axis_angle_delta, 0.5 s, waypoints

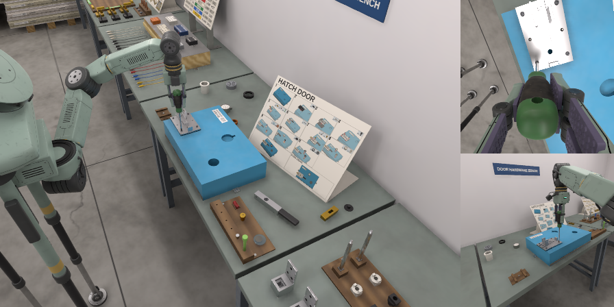R 694 178 255, 1 1 -100, 96 -29 0, 30. Base. Camera 349 -979 1042, 33 67 -67, 89 -45 0

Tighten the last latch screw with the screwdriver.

position: 0.0 0.1 -1.2; rotation: -0.03 0.02 -1.00 23.6; gripper: 0.1
base: 0.0 0.0 0.0
